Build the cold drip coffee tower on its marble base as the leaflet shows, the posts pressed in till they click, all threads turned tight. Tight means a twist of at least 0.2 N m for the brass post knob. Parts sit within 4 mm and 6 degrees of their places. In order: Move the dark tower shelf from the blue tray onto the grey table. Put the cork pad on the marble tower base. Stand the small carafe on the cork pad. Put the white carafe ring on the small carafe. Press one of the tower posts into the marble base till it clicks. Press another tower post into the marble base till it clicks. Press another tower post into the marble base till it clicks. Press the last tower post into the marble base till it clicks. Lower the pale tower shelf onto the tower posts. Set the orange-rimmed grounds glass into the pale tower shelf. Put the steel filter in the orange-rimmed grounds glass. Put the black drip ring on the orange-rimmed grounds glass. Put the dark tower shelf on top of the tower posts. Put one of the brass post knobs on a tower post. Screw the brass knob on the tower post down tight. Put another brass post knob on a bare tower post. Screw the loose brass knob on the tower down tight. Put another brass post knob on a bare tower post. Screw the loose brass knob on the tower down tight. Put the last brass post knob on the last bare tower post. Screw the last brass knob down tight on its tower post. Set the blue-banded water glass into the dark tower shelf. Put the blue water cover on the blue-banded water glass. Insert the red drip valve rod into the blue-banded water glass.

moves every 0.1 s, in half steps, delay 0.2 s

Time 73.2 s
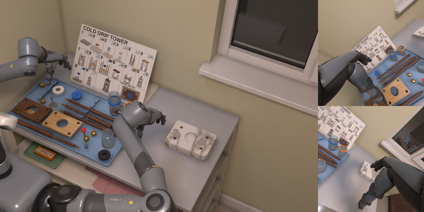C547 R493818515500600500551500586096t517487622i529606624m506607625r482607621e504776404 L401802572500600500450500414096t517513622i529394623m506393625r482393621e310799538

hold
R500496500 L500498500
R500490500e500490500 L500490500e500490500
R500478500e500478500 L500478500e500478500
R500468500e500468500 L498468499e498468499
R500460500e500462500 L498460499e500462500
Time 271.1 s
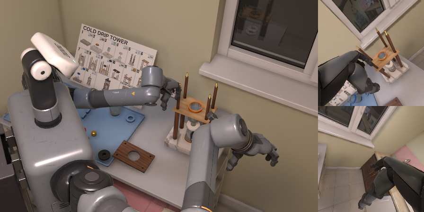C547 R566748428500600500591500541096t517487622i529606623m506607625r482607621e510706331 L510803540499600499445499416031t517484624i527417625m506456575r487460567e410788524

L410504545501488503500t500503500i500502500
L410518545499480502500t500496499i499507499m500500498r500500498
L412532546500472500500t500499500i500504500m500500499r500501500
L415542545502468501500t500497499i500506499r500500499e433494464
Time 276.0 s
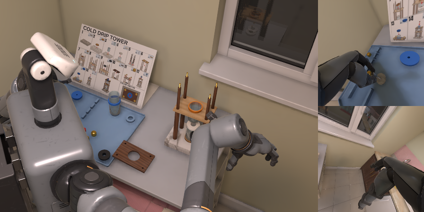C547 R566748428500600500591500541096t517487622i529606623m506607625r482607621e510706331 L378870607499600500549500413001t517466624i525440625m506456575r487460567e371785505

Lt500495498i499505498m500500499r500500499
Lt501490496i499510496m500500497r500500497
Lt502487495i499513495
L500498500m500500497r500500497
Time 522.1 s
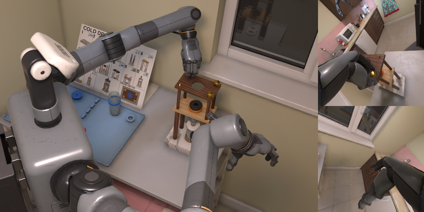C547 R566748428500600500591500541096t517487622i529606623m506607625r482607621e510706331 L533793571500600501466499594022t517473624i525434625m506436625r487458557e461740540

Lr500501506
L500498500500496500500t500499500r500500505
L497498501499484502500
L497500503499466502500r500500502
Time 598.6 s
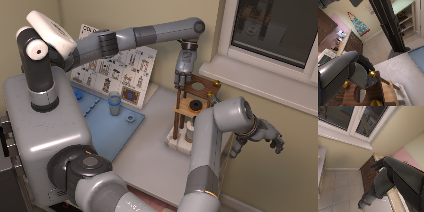C547 R566733428500600500591500541096t517487622i529606623m506607625r482607621e510692331 L525793555501600500518500598015t517470624i525437625m506440624r487458557e455737540

Lt500501500i500499500m500499500r500501500
Lt500501500m500499500r500501500
Lt500502500i500498500m500498500
Lt500502500i500498500m500498500
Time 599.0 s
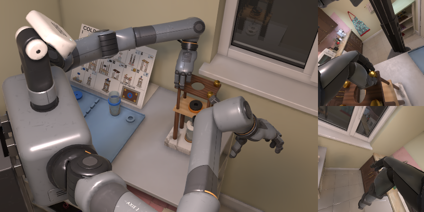C547 R566733428500600500591500541096t517487622i529606623m506607625r482607621e510692331 L525793555501600501518499598020t517473624i525435625m506438625r487458557e455737540

Lt500505500i500495500m500493500r500500502
Lt500503499i500496499m500493499r500501505
Lt500501500i500498500m500495500r500501505
Lr500501506
Li500501500r500501505
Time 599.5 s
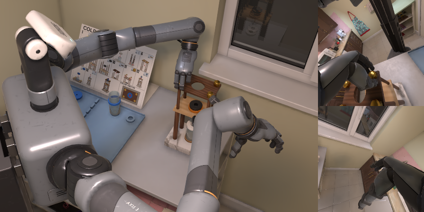C547 R566733428500600500591500541096t517487622i529606623m506607625r482607621e510692331 L525793555501600501518499598028t517476623i526431625m506431624r487459561e455737540

L497500501500488500500
L497498503500468500500r500500503
L497498503500436500500
L497500501500406500500
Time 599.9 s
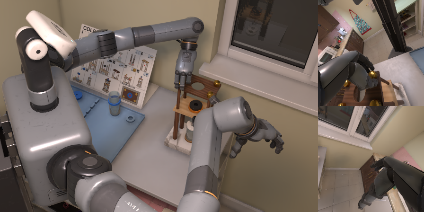C547 R566733428500600500591500541096t517487622i529606623m506607625r482607621e510692331 L525793555500600501507499600027t517475624i525432625m506431625r487460566e452738541

L496500500500394500500e384528530
L496498500499392497500
L498498499499390497500
L501498498499398497500
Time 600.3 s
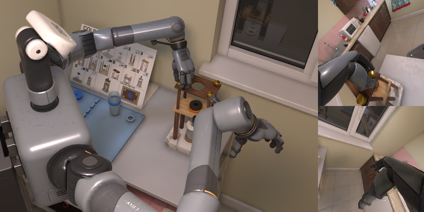C547 R566733429500600500591500541096t517487622i529606623m506607625r482607621e510692331 L524793556499600502429498571028t517475624i526431625m506431625r487460567e429744548

L502498496500436496500
hold
hold
L502502501500500500500
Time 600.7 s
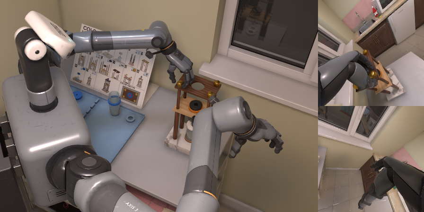C547 R566733428500600501591500541096t517487622i529606623m506607625r482607621e510692331 L524792555500600501408500539028t517475624i525431625m506431625r487460567e416745548

hold
hold
hold
L500498500
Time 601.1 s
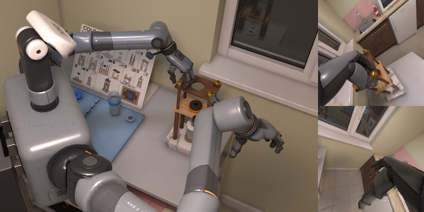C547 R566733428500600500591500541096t517487622i529606623m506607625r482607621e510692331 L524793555500600501408499539028t517475624i525431625m506431625r487460567e416745548

Lt500494500i499506500m500505500
L502500501497504501500
L502502501497506501500t500494500i499506500m500505500
L500500500500508500500t500499500i500501500m500505500
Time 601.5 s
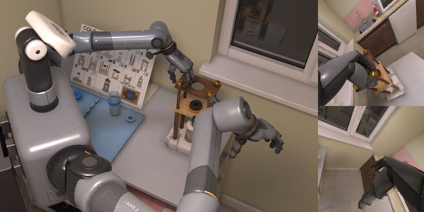C547 R566733428500600500591500541096t517487622i529606623m506607625r482607621e510692331 L524793555500600501408500540021t517472624i525435625m506434625r487460567e417745548

L500500500500514500500t500499499i500500499m500505500
L500500500500526500500t500497499i500503499m500501500
L500500500500546500500t500492498i499506499m500502499r500500499
L499500502500568500500t501488497i499508498m500503498r500500497
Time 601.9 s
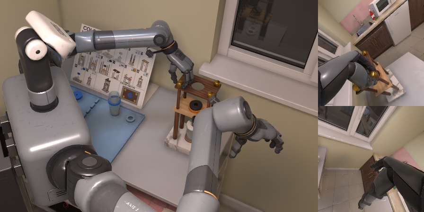C547 R566733428500600500591500541096t517487622i529606623m506607625r482607621e510692331 L525793555500600500414500550019t517472624i525435625m506438625r487460567e420745548

L500500500500580500500m500504498
L502500501500584500500t501489497i499509498m500505498r500500497
L500498500500566500500t501488497i499509498m500505498r500500497
L500498500500532500500t501487497r500500497
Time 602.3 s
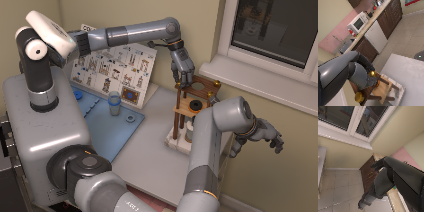C547 R566733428500600500591500541096t517487622i529606623m506607625r482607621e510692331 L525793555500600500460500592016t517470624i525436625m506438625r487460564e435743547

Lr500500497
Lr500500497
hold
Lt501493499i500505499m500502499r500500499
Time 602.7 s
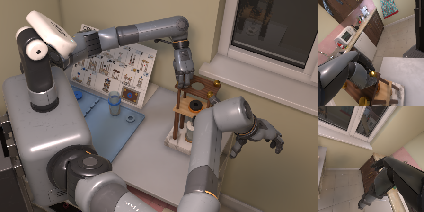C547 R566733428500600500591500541096t517487622i529606623m506607625r482607621e510692331 L525793555500600500467500594016t517470624i525436625m506438625r487460560e440742546

Lt501500500i500501500m500501500r500500502
Lt500501500i500499500m500499500r500500502
Lt500502500i500498500m500498500
Lt500502500i500498500
L500500500t500503500i500497500m500497500
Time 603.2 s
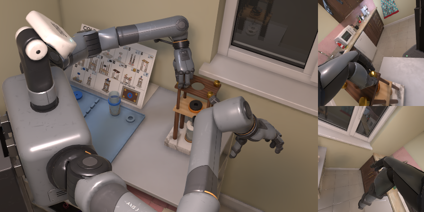C547 R566733428500600500591500541096t517487622i529606623m506607625r482607621e510692331 L525793555500600500467500594021t517472624i525434626m506436625r487460561e440742546

Lt500506499i501494499m500493499r500500502
Lt500504499i500496499r500500504
Lm500496500r500500504
Lr500500503
L498500499502492501500r500500502
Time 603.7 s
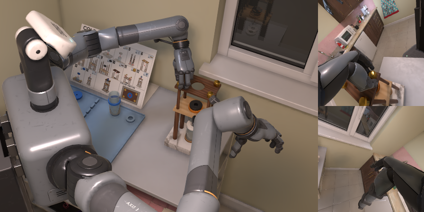C547 R566733428500600500591500541096t517487622i529606623m506607625r482607621e510692331 L525793555500600500467500594031t517477623i526429625m506429624r487460564e440742546

L498500499502480501500
L497500501502456501500
L497500501500428500500
L497500501501410498500
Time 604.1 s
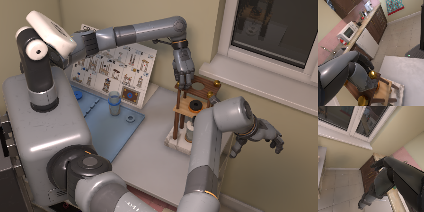C547 R566733428500600500591500541096t517487622i529606623m506607625r482607621e510692331 L525793555499600501451498587031t517477623i526429625m506429625r487460566e434743547

L496500498501406498500
L497498497501404498500
L501500498501404498500
L503500499501404498500
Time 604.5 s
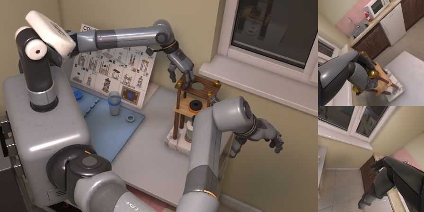C547 R566733428500600500591500541096t517487622i529606623m506607625r482607621e510692331 L524793556498600502407498536031t517477623i526429625m506429625r487460566e416745548

L503500499501406498500
L501500498502406496500
L501502498501404498500
L500502500501424498500
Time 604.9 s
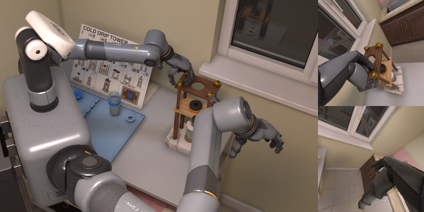C547 R566733428500600500591500541096t517487622i529606623m506607625r482607621e510692331 L524793555499600501406499466031t517477623i526429625m506429625r487460566e412751545

L502504501503462499500
L502506501
L500504500
hold
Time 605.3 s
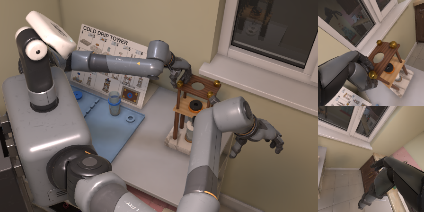C547 R566733428500600500591500541096t517487622i529606623m506607625r482607621e510692331 L525793555500600501423501436031t517477623i526429625m506429625r487460566e415757541

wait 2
Li500501500
Lt500498500i500503500m500503500
L501500498t500496500i500505500m500505500
L500498496497502501500m500505500
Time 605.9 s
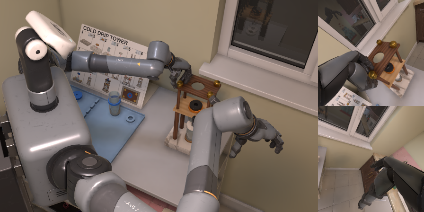C547 R566733428500600500591500541096t517487622i529606623m506607625r482607621e510692331 L525793555500600501423501436030t517477623i526429625m506430625r487460566e415757541

Lt500496500i499505500m500505500
L500498500500502500500t500497500i500505500m500505500
Lt500497500i500505500m500505500
L500498500500502500500t500497501i500501500m500500499
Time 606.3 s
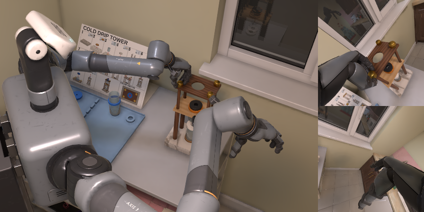C547 R566733428500600500591500541096t517487622i529606623m506607625r482607621e510692331 L525793554499600501422500437020t517472623i525435625m506436625r487460566e415757541

L499500497500506500500t500494499i500504499m500504498
L499500497500512500500t502478493i499511496m500511495r500500498
L498498499500528500500t504466484i498519493m500518492r500500497
L500498500500542500500t505464482i498520492m500519491
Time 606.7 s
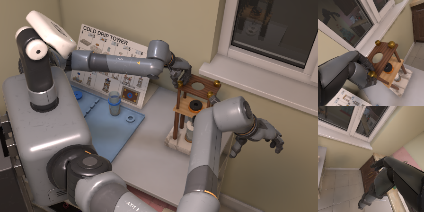C547 R566733428500600500591500541096t517487622i529606623m506607625r482607621e510692331 L525793554499600501417500444015t517469623i525437625m506437624r487460565e415756542

L500498500500538500500t505464482i498522491m500521490r500500497
L500496500500526500500r500500497
L500496500500520500500
L500498500498518499500i498521492r500500497
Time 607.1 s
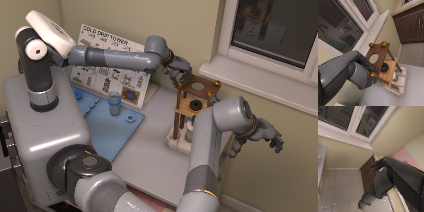C547 R566733428500600500591500541096t517487622i529606623m506607625r482607621e510692331 L525793554499600501407500464014t517469623i525438624m506438624r487460562e412752544

L498498499498518499500
L498498499500520500500
L499498497500534500500r500499498
L499498497499548502500
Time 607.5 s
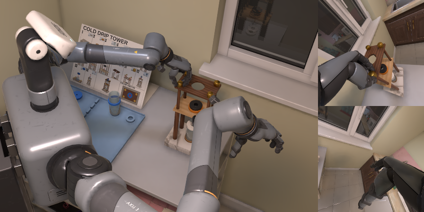C547 R566733428500600500591500541096t517487622i529606623m506607625r482607621e510692331 L525793555500600501402500478014t517469623i525438625m506438624r487460559e411750546

L499498497499554502500
L499498497499550502500r500499499
L499498497500532500500
hold
